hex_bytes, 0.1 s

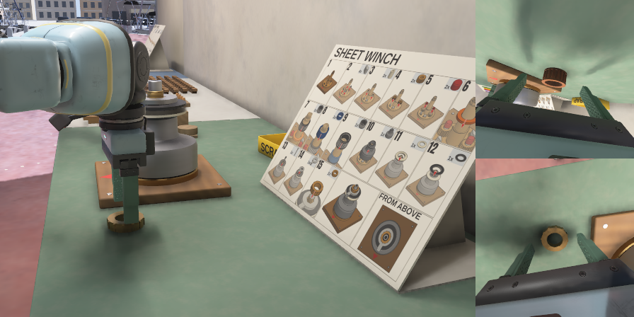R -168 274 702, -1 100 0, -38 0 92, 84. L -219 264 1119, 52 71 -48, 68 1 74, 105. Base. Camera 1110, 0 27 96, 100 -1 0

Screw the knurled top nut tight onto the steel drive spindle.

8007FE8517FF8018124F18008008008008008000B1800800800
